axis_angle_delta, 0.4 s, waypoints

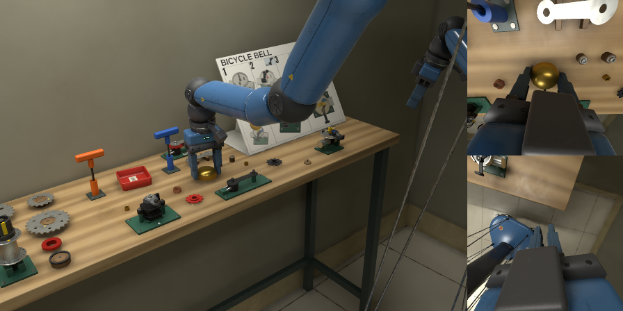R 460 -271 133, 27 21 -94, 62 -79 0, 14. L 556 347 18, 0 0 -100, -3 -100 0, 56. Base. Camera -516 733 603, 83 -36 -43, -42 -91 -4

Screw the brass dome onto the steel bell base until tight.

right position: 0.0 0.0 0.0
left position: -0.1 -3.3 4.7; rotation: 0.00 0.00 1.00 11.4; gripper: 5.0
base: 0.0 0.0 0.0
